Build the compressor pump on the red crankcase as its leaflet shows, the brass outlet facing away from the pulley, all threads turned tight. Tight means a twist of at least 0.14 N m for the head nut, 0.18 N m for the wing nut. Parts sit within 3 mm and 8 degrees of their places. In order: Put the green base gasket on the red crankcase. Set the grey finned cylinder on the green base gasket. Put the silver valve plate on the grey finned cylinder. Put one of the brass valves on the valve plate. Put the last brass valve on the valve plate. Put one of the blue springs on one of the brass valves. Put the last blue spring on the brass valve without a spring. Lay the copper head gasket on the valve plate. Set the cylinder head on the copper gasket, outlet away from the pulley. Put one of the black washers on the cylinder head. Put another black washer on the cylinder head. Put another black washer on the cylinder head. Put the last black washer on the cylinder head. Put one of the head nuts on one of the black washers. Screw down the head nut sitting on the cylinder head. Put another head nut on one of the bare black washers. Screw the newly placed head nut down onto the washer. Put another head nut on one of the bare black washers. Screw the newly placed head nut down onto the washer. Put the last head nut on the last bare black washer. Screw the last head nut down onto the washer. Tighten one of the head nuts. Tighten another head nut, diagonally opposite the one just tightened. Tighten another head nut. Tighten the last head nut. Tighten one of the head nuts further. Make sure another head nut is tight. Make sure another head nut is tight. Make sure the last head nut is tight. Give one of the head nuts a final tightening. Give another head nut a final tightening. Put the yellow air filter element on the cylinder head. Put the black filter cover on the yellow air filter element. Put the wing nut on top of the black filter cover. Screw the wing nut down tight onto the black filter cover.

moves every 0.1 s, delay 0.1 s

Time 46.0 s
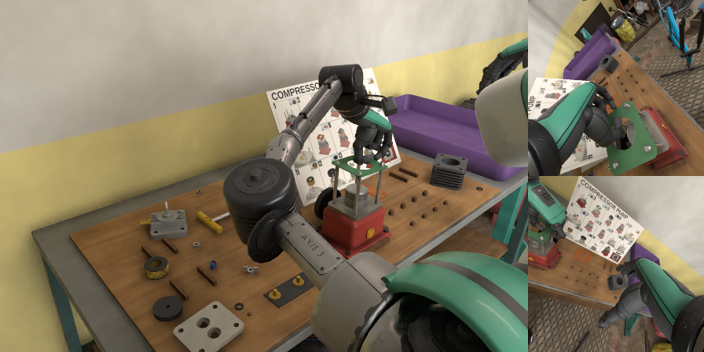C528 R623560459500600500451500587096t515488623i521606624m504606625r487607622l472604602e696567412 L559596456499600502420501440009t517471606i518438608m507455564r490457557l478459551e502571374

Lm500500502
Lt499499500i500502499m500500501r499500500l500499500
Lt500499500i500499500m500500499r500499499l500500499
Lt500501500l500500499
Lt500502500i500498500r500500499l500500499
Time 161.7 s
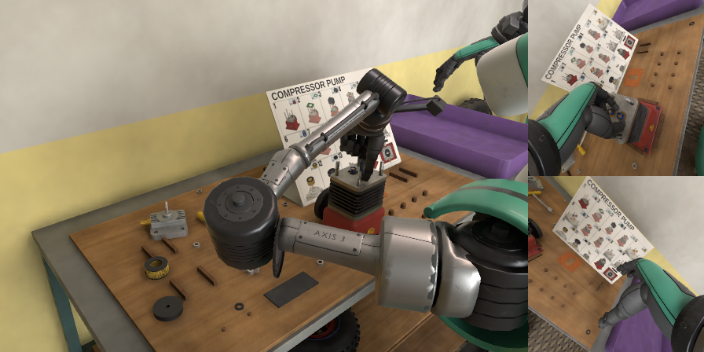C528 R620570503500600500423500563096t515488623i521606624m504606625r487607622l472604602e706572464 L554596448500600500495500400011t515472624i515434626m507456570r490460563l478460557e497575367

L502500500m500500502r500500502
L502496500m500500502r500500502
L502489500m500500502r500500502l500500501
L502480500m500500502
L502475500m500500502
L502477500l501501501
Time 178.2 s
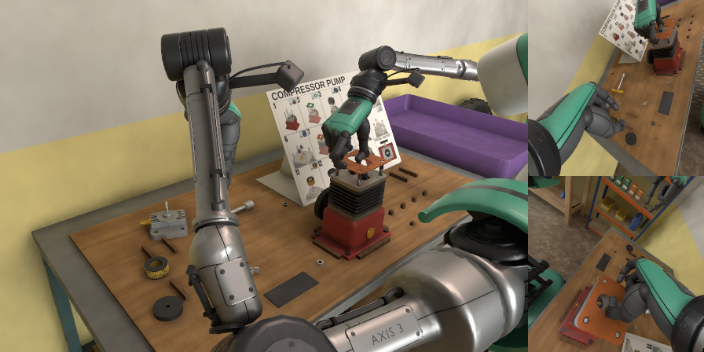C528 R545593445509599491425501434018t517524607i517569608m506545562r490543556l478542551e641559484 L488570393500600500496500400011t515472624i515435625m507457574r490460566l479461559e505572306

R502502499500500500500
R502502499500501500500
hold
R502501500500499500500
R502501500500500500500
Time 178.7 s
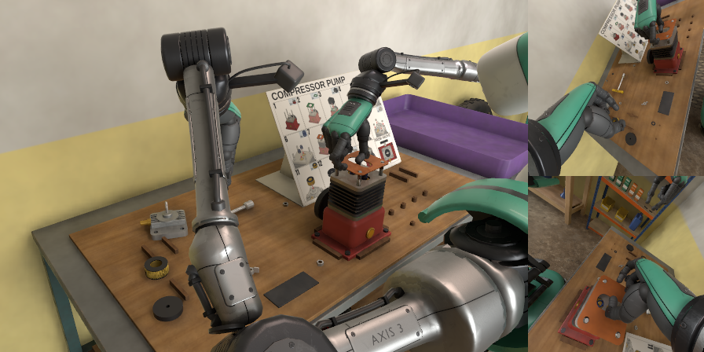C528 R545594445509599491425501434018t517524607i517569608m506545562r490543556l478542551e641559485 L488570393500600500496500400011t515472624i515435625m507457574r490460566l479461559e505572306

R502502500
hold
R502502500
hold
hold
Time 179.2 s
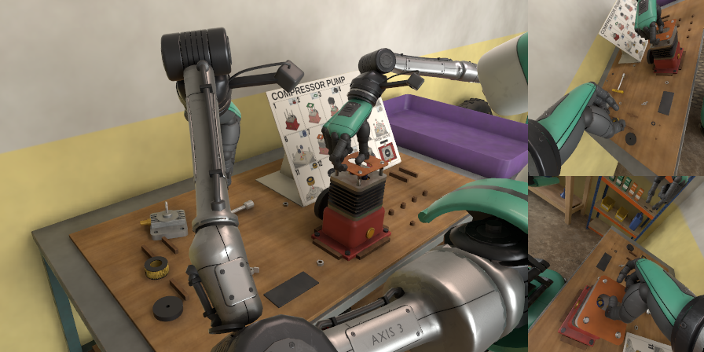C528 R545594445509599491425501434018t517524607i517569608m506545562r490543556l478542551e641559485 L488570393500600500496500400011t515472624i515435625m507457574r490460566l479461559e505572306

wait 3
R502502500
R502504500
R502505500
R502504500
R502503500
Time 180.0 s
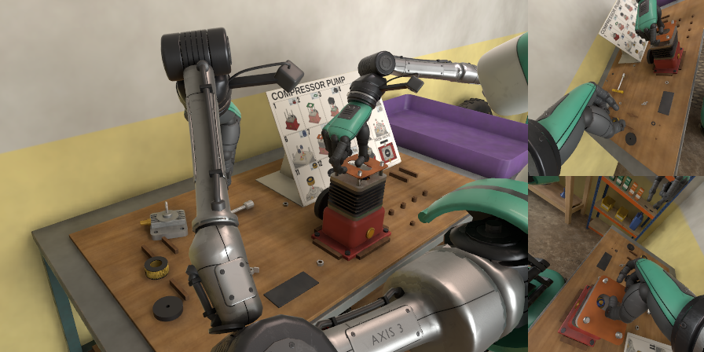C528 R545596445509599491425501434018t517524607i517569608m506545562r490543556l478542551e641560485 L488570393500600500496500400011t515472624i515435625m507457574r490460566l479461559e505572306

hold
hold
hold
Rt499504498i500498499
Rt499500500i500499500
Rt500499500i500501500
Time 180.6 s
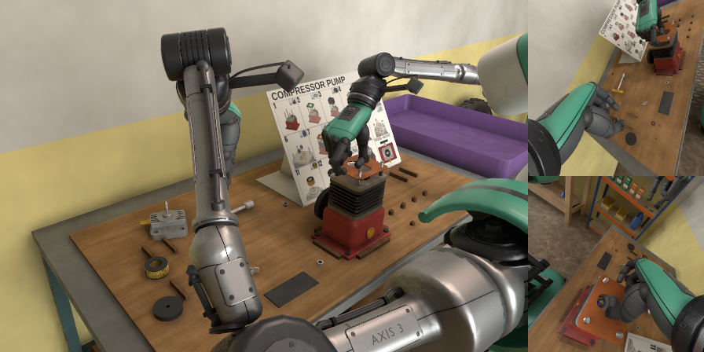C528 R545596445509599491425501434018t517524607i517569608m506545562r490543556l478542551e641560485 L488570393500600500496500400011t515472624i515435625m507457574r490460566l479461559e505572306

Rt500497500i500502500m500500501r500500501
Rt500494500i499507500m500499505r500498503l500500503
Rm500498507r500498506l501498505
Rm500499507r500499504l500499503
Rm500500506l501498504
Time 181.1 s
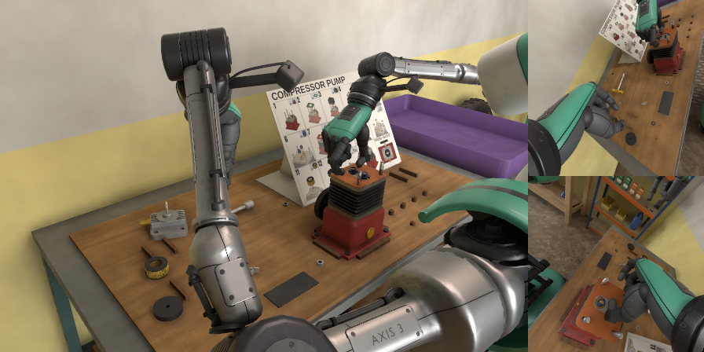C528 R545596445509599491425501434026t517518607i516575608m506543569r490541561l478540555e641560485 L488570393500600500496500400011t515472624i515435625m507457574r490460566l479461559e505572306

Rt499500500m500501504r500500502
Rm500500503l501499503
R502499500r500500502l500500502
R502496500m500500501r500500502
R502491500r500500502l500500501
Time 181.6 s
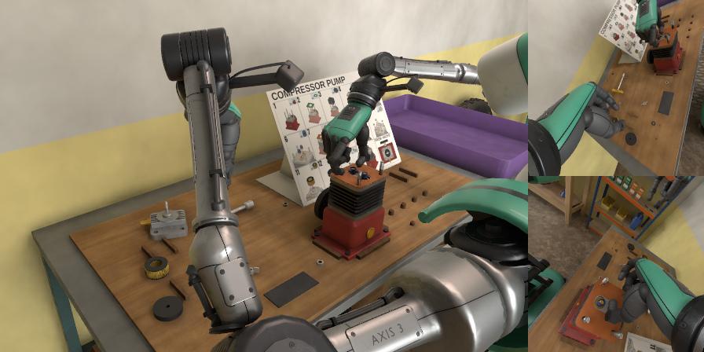C528 R545595445509599491425501434026t516518607i516576608m506543574r490541564l479539559e641560485 L488570393500600500496500400011t515472624i515435625m507457574r490460566l479461559e505572306

R502487499r500500502
R502486499
R502488499e488492496
R502493500e490491496
R502497500e491495497
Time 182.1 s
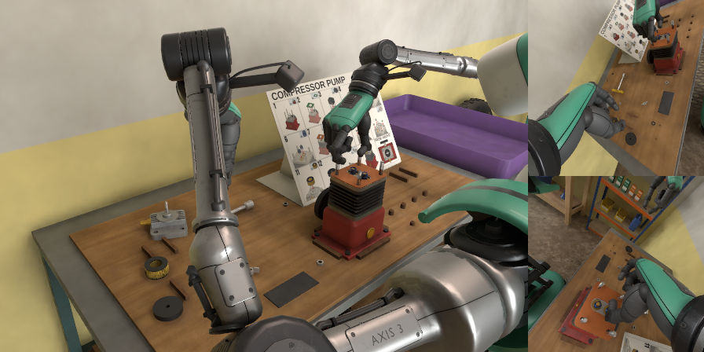C528 R545590445509599491425501434026t516518607i516576608m506543574r490541566l479539560e641557484 L488570393500600500496500400011t515472624i515435625m507457574r490460566l479461559e504572306

hold
hold
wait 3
Lt499504501i500494502m499500505
Lt499516502i502481503m498495523
Lt499530501i505470501m497472544
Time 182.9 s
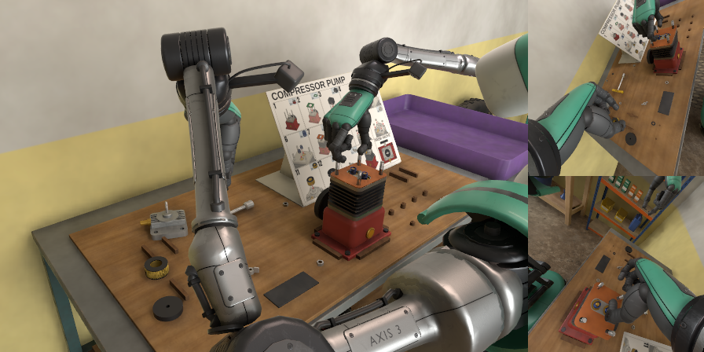C528 R545589445509599491425501434026t516518607i516576608m506543574r490541566l479539560e641557484 L488570393500600500496500400021t515477626i515426627m505457583r490460566l479461559e504573306

Lt500533498i505471498m501448543
Lt501524496i503480496m501449524
Li504490497m501465506
Lm501484500
hold
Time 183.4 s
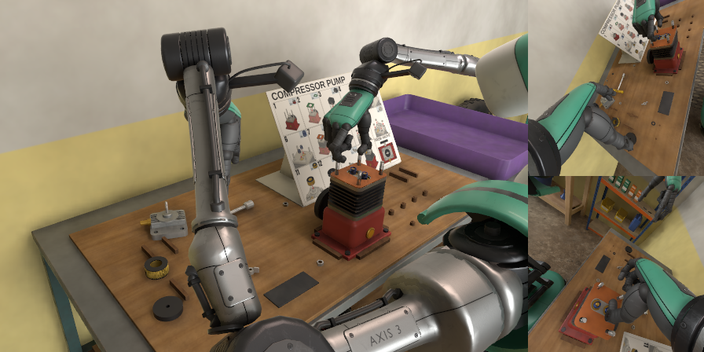C528 R545589445509599491425501434026t516518607i516576608m506543574r490541566l479539560e641557484 L488570393500600500496500400096t515511623i523395624m506396626r490460566l479461559e504573306

hold
Lm500499500
L502501501t500492502i501506502m500502500
R506500503501501500500 L499503504t500486502i500512502m500508500
R512498508501503500500 L496507510500499500500t500484501i500515501m500511500
R524495516501506501500 L490513520500498500500t500488500i500511500m500512500
R534493524501508501500 L485519529500496500500t500497500i500508500m500512500
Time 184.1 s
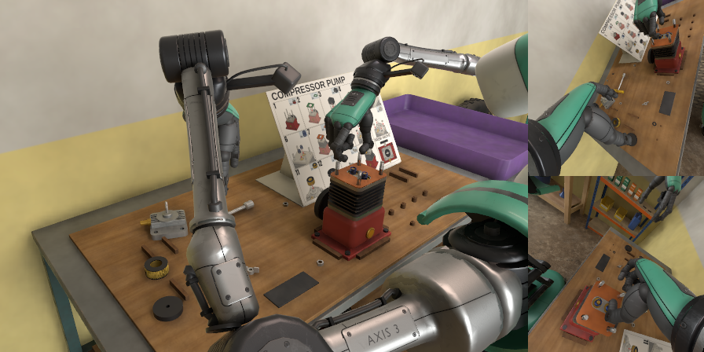C528 R547588447509599491423501436026t516518607i516576608m506543574r490541566l479539560e646557485 L486572396500600500497500400075t515497625i523409626m506404625r490460566l479461559e503573309

R543491530501511501500e541498500 L481525537500496500500t500497500i500503500m500505500
R547490533501512501500 L478528541500495500500i500503500m500505500
R548489533502512501500 L477529543500495501500t500491500i500501500
R548490534502512501500 L476530543500494501500t500499500i500500499m500501500
R548489534502513501500 L476529543500494501500t500494500i500503500m500504500
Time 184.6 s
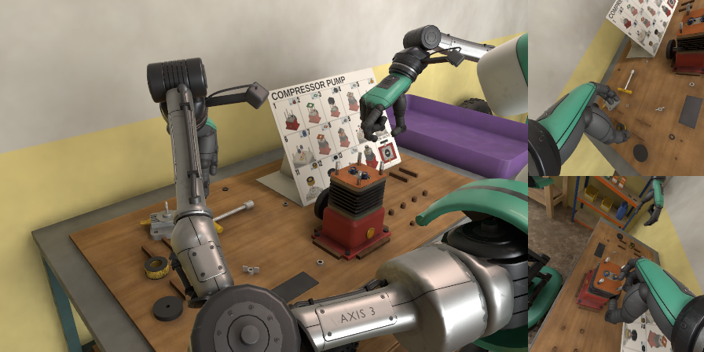C528 R568583462505600493412501452026t516518607i516576608m506543574r490541566l479539560e672560483 L475585415501600500504500400060t515489625i523414626m506414626r490460566l479461559e496578324

R548489534502513501500e535505488 L476529543500495501500t500503500i501500500m500501500
R548489534502513500500e531504487 L477529543501495501500
R549490534502512500500e528506487 L476530543501495501500i500499500e496507537
R548489534502512500500e525508487 L476529542501494501500
R548489534502513500500e521506487 L476529542500494501500
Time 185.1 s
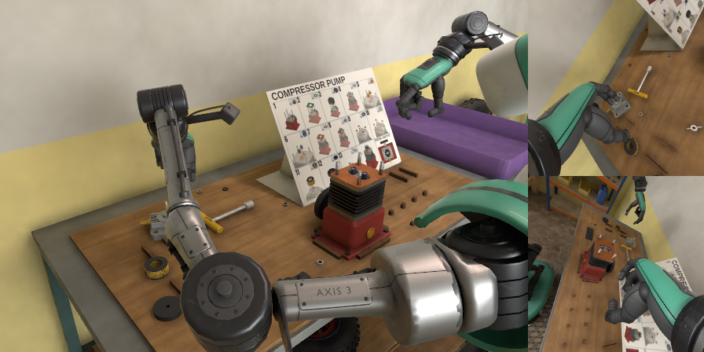C528 R592577480501600495404500473026t516518607i516576608m506543574r490541566l479539560e693566474 L462600437501600500513500401061t515491625i524415626m506415625r490460566l479461559e494582343

R548489535503513500500 L476529543500494501500
R548490535503512500500 L477529542501495502500
R545490532502512499500 L480530537501495502500
R541491529502511499500 L483530531501496501500
R531493522502508500500 L490525519
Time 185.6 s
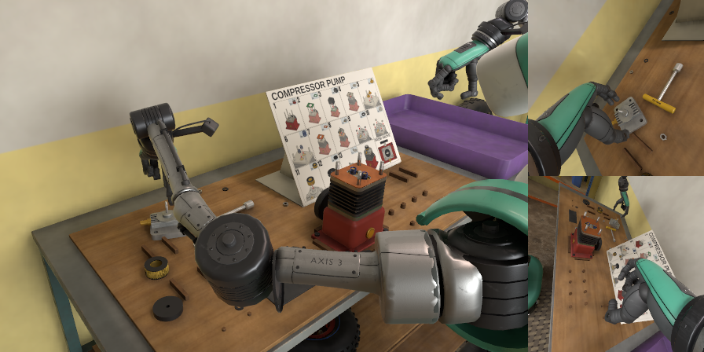C528 R615572497500600499400500495026t516518607i516576608m506543574r490541566l479539560e703570467 L450615457501600499522499402062t515492625i524415626m506415625r490460566l479461559e497584365

R520496514501505500500 L497518508
R510498506 L500510500
hold
L502500499500499501500
hold
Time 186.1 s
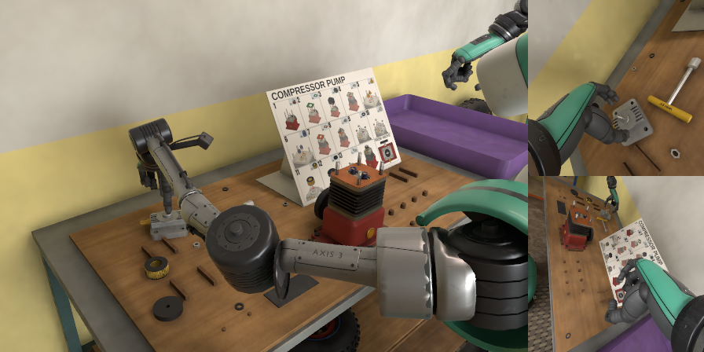C528 R621570502500600500400500501026t516518607i516576608m506543574r490541566l479539560e704571466 L447621460501600500523500403062t515492625i524415626m506415625r490460566l479461559e498586368

hold
L502500499
hold
R502501500
L502500499
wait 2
L502499498
hold
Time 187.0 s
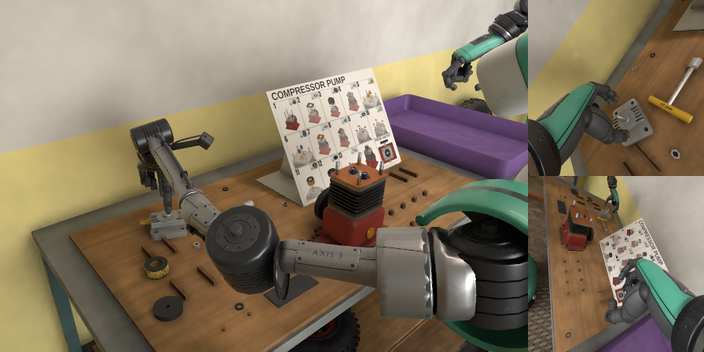C528 R621570502500600500400500501026t516518607i516576608m506543574r490541566l479539560e704571466 L447621460500600500524500403062t515492625i524415626m506415625r490460566l479461559e498586367

hold
L503500499
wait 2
L502506499
L502513499
L502521500
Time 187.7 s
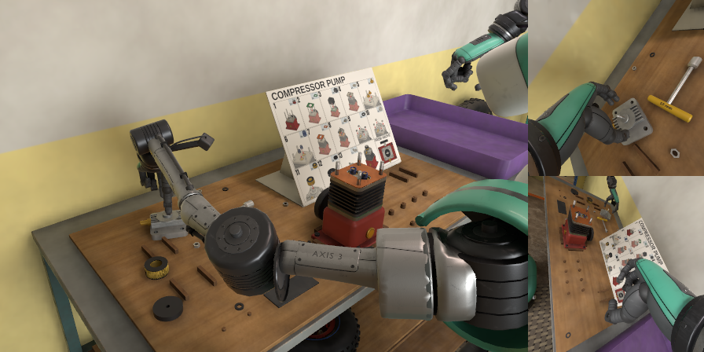C528 R621570502500600500400500501026t516518607i516576608m506543574r490541566l479539560e704571466 L447624460500600500524500403062t515492625i524415626m506415625r490460566l479461559e498587367

L502524500
L503521499
L502513499
L502506499
hold
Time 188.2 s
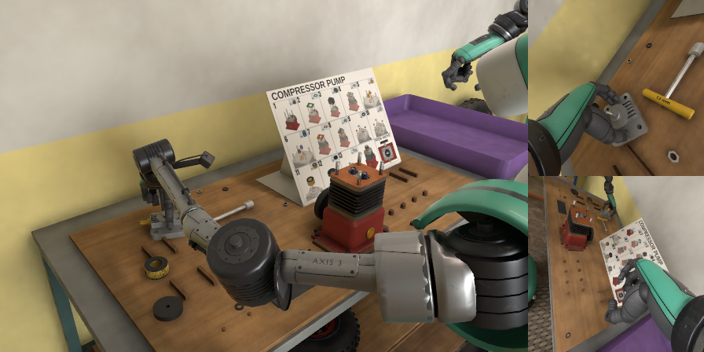C528 R621570502500600500400500501026t516518607i516576608m506543574r490541566l479539560e704571466 L447632460500600500524500403062t515492625i524415626m506415625r490460566l479461559e498590367

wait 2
Lt500496500i500504500m500505500
hold
Lt500496500i500504500m500505500
Lt500496500i500505500m500505500
Lt499496500i500505500m500505500
